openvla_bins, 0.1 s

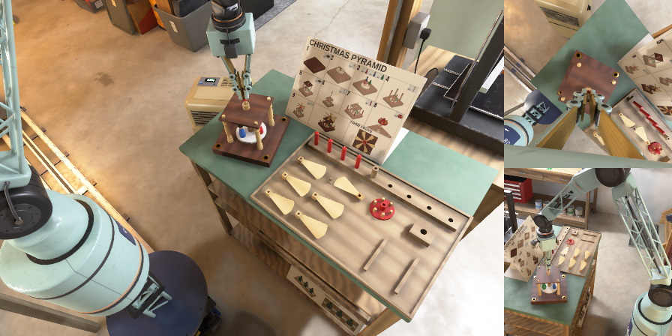R -29 -252 1012, 13 57 81, 99 -2 -15, 6. Base. Camera 903, -13 -57 -81

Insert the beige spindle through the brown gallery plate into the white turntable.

128 129 129 128 128 128 0 128 128 128
